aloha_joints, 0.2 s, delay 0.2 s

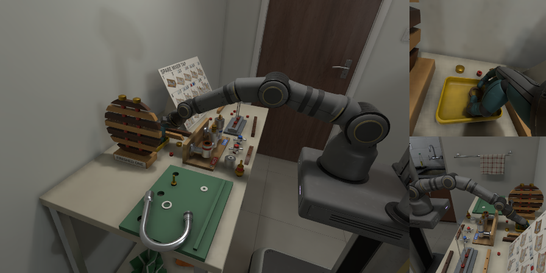R joints -3 70 -9 51 12 17 35, 740 8 14, 23 35 -91, 84 -54 0, 13, tips 14 21 91, 14 56 92, 5 37 56. Torso joints 573. Base. Camera 303 693 493, 27 -83 -49, -94 -34 6
[-0.053, 1.215, -0.156, 0.886, 0.206, 0.289, 0.604, 0.16, 0.014, 0.021, 0.091, 0.014, 0.056, 0.092, 0.005, 0.037, 0.056, 0.573, 0.000, 0.000, 0.000]

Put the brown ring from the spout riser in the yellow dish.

[-0.053, 1.215, -0.155, 0.886, 0.206, 0.288, 0.603, 0.18, 0.014, 0.020, 0.091, 0.014, 0.058, 0.092, 0.005, 0.037, 0.056, 0.573, 0.000, 0.000, 0.000]
